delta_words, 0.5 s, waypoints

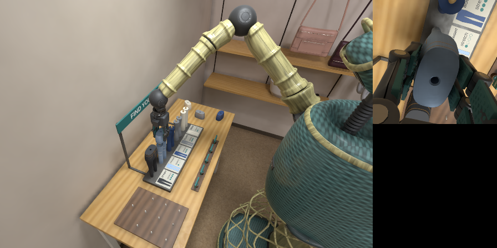R -109 727 721, 0 100 0, 92 0 -39, 45. Camera 963, 2 67 74, 100 -4 0

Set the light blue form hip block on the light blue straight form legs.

R left 2 down 3 near 2 tipaway 0 close 21
